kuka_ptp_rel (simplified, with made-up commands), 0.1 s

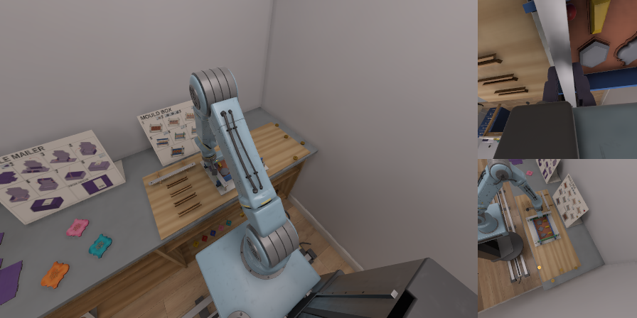R joints 2 40 0 118 -7 25 -8, 506 -16 81, 0 0 -100, 0 -100 0, 21. Torso joints 523. Base. Head -33 49. Camera 5 142 747, 55 -36 -76, -55 -84 0

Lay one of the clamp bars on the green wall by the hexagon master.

PTP_REL {A1 0.00, A2 0.21, A3 0.00, A4 0.00, A5 0.06, A6 -0.25, A7 0.07}
GRIP(11.5)
